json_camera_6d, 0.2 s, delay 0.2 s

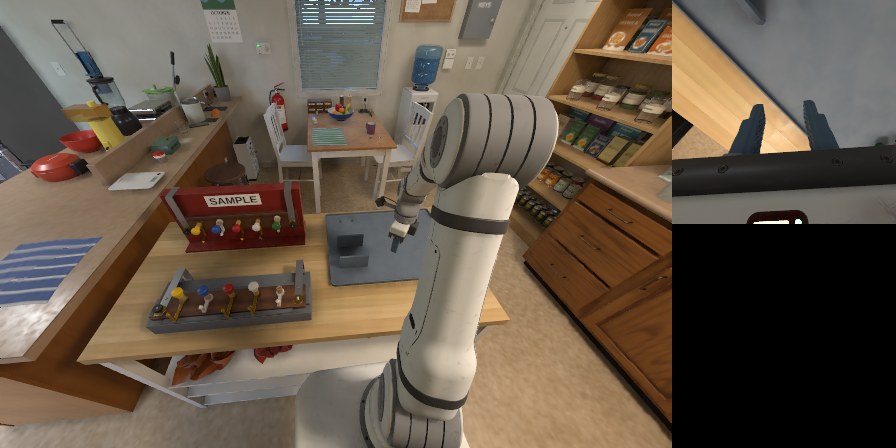R 208 70 769, -1 73 68, 52 -58 63, 39. Base. Camera 731, 0 -73 -68
{"arm": {"position": [0.208, 0.070, 0.769], "rotation": [-0.855, -0.359, 0.374, 0.518, -0.577, 0.631], "gripper": 0.039}, "base": [0.000, 0.000, 0.000]}

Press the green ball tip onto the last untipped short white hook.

{"arm": {"position": [0.330, 0.064, 0.814], "rotation": [-0.956, -0.199, 0.216, 0.294, -0.646, 0.705], "gripper": 0.039}, "base": [0.000, 0.000, 0.000]}
